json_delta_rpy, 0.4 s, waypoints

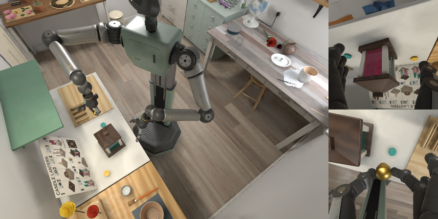R 448 -232 1069, 9 1 -100, -15 -99 -2, 23, tips 0 -20 145, 23 78 145, 0 20 146, -23 78 145. L 403 46 969, 35 -36 -86, 76 65 4, 126, tips 0 76 145, 23 -74 147, 0 -74 147, -23 -74 147. Base. Camera 819 434 2105, -49 -21 -84, -44 90 3

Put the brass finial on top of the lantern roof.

{"right": {"position": {"x": 53.9, "y": 92.7, "z": 4.9}, "rotation": {"roll": -0.6, "pitch": 5.0, "yaw": 30.5}, "grip": 0.06, "thumb": {"thumb_x": 0.0, "thumb_y": 15.4, "thumb_z": -6.1}, "index": {"index_x": 0.0, "index_y": -0.1, "index_z": 0.1}, "middle": {"middle_x": 0.0, "middle_y": -23.9, "middle_z": -9.9}, "ring": {"ring_x": 0.0, "ring_y": 0.1, "ring_z": -0.1}}, "left": {"position": {"x": 0.4, "y": 0.6, "z": 0.2}, "index": {"index_x": 0.0, "index_y": -0.1, "index_z": 0.0}, "middle": {"middle_x": 0.0, "middle_y": -0.1, "middle_z": 0.0}, "ring": {"ring_x": 0.0, "ring_y": -0.1, "ring_z": 0.0}}, "base": {"forward": -0.1, "left": 0.2, "turn_left": 0.0}}
